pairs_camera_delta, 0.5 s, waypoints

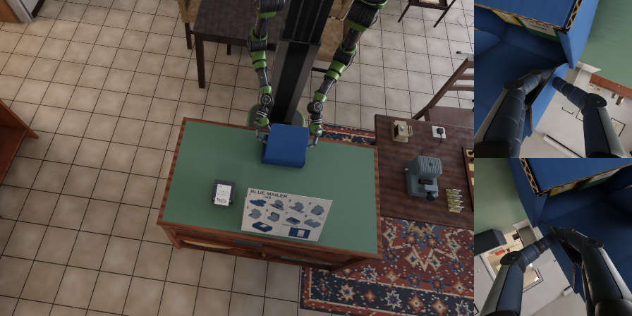R 173 -97 1916, 28 96 -3, 95 -28 -16, 0, tips 0 -6 143, 12 7 146, -12 9 147. L 394 -66 1914, -52 85 -3, 84 52 15, 0, tips 0 7 143, 12 -6 147, -12 -8 147. Base. Camera 1797, 5 -42 -90

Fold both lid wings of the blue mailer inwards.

R: position x=+0 y=+0 z=-1 rotation rx=-0.3 ry=+0.1 rz=-0.1 thumb thumb_x=+0 thumb_y=+16 thumb_z=-8 index index_x=+0 index_y=-17 index_z=-9 middle middle_x=+0 middle_y=-24 middle_z=-15 | L: position x=+0 y=+1 z=+11 rotation rx=-2.3 ry=-0.1 rz=+0.4 grip=+1 thumb thumb_x=+0 thumb_y=-15 thumb_z=-7 index index_x=+0 index_y=+18 index_z=-9 middle middle_x=+0 middle_y=+24 middle_z=-14 | base forward=+0 left=+0 turn_left=+0.0
